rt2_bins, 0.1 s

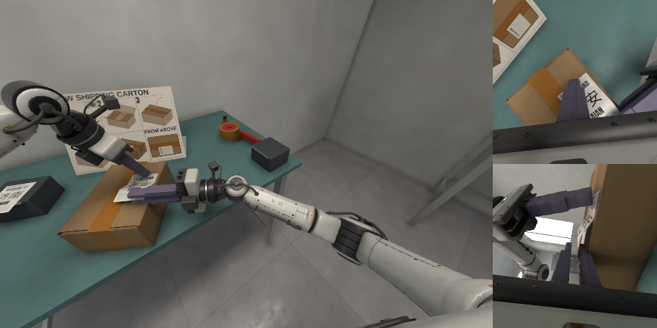R 474 197 945, 12 99 0, 1 0 -100, 14. L 571 202 941, 28 -23 -93, -63 -78 0, 0. Base. Camera 152 -19 1284, 74 -17 -65, -22 -97 0

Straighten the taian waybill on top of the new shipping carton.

0 123 128 129 128 128 128 227 128 128 128 128 128 128 255 128 128 128
